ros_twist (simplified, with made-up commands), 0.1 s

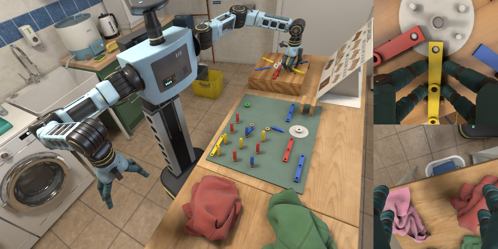R 361 -440 258, 0 0 -100, 0 100 0, 112, tips 19 -66 131, 19 66 131, -19 66 131, -19 -66 131. L 342 631 101, 0 1 -100, 22 98 1, 17, tips 19 16 130, 19 -17 131, -19 -18 130, -19 15 131. Base. Camera 796 -450 776, -62 40 -68, 67 71 -19

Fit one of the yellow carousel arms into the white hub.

right_twist: {linear: {x: 0.000, y: 0.000, z: 0.000}, angular: {x: 0.00, y: 0.00, z: 0.00}}
right_gripper: {position: 0.112}
right_thumb: {thumb_x: 0.000, thumb_y: 0.000, thumb_z: 0.000}
right_index: {index_x: 0.000, index_y: 0.000, index_z: 0.000}
right_middle: {middle_x: 0.000, middle_y: 0.000, middle_z: 0.000}
right_ring: {ring_x: 0.000, ring_y: 0.000, ring_z: 0.000}
left_twist: {linear: {x: 0.000, y: 0.002, z: 0.087}, angular: {x: 0.00, y: 0.00, z: 0.00}}
left_gripper: {position: 0.020}
left_thumb: {thumb_x: 0.000, thumb_y: 0.000, thumb_z: 0.000}
left_index: {index_x: 0.000, index_y: -0.011, index_z: 0.001}
left_middle: {middle_x: 0.000, middle_y: 0.010, middle_z: -0.001}
left_ring: {ring_x: 0.000, ring_y: 0.033, ring_z: 0.007}
cmd_vel: {linear: {x: 0.000, y: 0.000}, angular: {z: 0.00}}
